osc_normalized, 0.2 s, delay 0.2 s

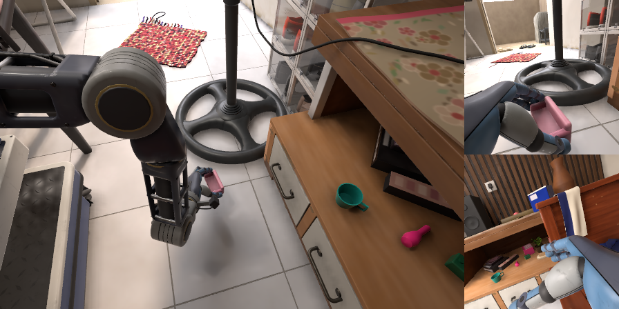R 526 -324 450, 56 77 -29, 82 -55 13, 81, tips 13 -10 103, 18 89 104, 3 90 105, -11 90 102. L 669 168 97, 68 22 -70, 16 -98 -15, 69, tips 13 0 104, 18 -81 106, 3 -82 105, -11 -81 102. Camera 621 -202 748, 16 57 -81, 96 -27 0

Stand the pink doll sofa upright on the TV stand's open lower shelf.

[0.000, 0.000, 0.000, 0.000, 0.000, 0.000, -1.00, 0.000, 0.000, 0.000, 0.000, 0.000, 0.000, 0.000, 0.000, 0.000, 0.000, 0.000, 0.000, 0.165, -0.042, 0.214, -0.002, 0.005, -0.134, -0.35, -0.009, 0.002, -0.003, 0.000, 0.000, 0.000, 0.000, 0.000, 0.000, 0.000, 0.000, 0.000]
